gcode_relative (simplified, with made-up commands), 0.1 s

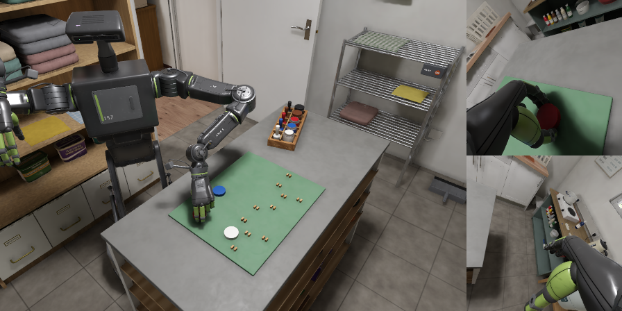R 411 -272 380, 0 0 -100, 100 0 0, 96, tips 15 -12 123, 21 106 124, 4 106 125, -13 107 122, -28 104 102. L 494 199 23, 0 0 -100, -99 16 0, 43, tips 15 -16 124, 24 -74 126, 6 -75 125, -10 -40 65, -21 -40 59. Base. Camera 1272 53 908, -74 26 -62, 34 94 0

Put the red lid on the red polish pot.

T2 G91 G1 X0.1 Y1.1 Z10.9 A0.0 B0.0 C0.0 S27.3
T2 M100 (ring) 0.0 -0.5 -1.1
